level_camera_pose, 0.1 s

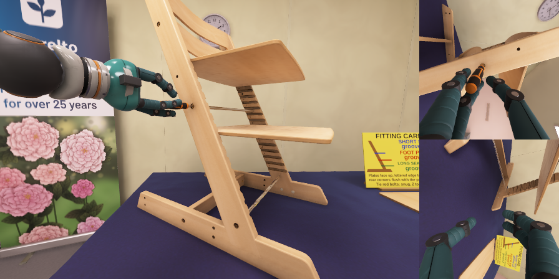R 422 142 246, -17 50 85, -11 -87 48, 46, tips 0 -32 145, 12 31 147, -12 32 146. L -93 -54 413, 57 4 82, -3 -100 7, 15, tips 0 3 150, 12 -42 157, -12 -17 156. Base. Head 5 7. Camera 363, 0 13 99, 100 0 0
R605535312483550585489413548046t500500500i500500500m500500500 L477487353557504582497400507015t500500500i500500500m500500500 B500500500 E500500

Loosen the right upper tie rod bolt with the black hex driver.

R605535312483549585489413548046 L476487354557504582496400508037t500511500i500490497m500487501
